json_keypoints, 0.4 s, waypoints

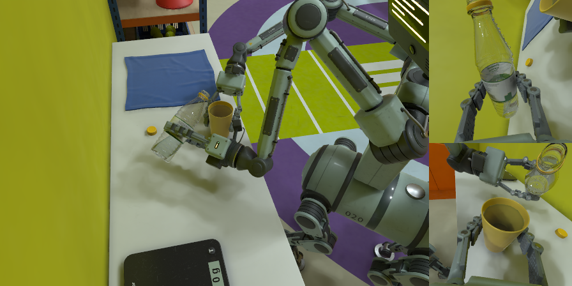R 524 276 52, -25 87 -42, 96 28 0, 66. L 572 416 108, 100 7 -2, 2 -50 -86, 59. Camera 156 867 725, 37 -56 -74, -84 -55 0
{"right": {"points": [554.1, 171.0, 102.3, 482.6, 263.6, 51.8, 565.1, 287.6, 51.9]}, "left": {"points": [452.2, 407.6, 110.9, 572.5, 396.5, 74.1, 571.2, 436.2, 142.3]}}

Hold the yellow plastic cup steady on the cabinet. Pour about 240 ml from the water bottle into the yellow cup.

{"right": {"points": [553.7, 171.3, 102.9, 484.2, 264.2, 51.8, 563.1, 287.1, 52.1]}, "left": {"points": [469.1, 422.1, 118.5, 591.5, 425.5, 92.5, 580.3, 473.7, 143.8]}}
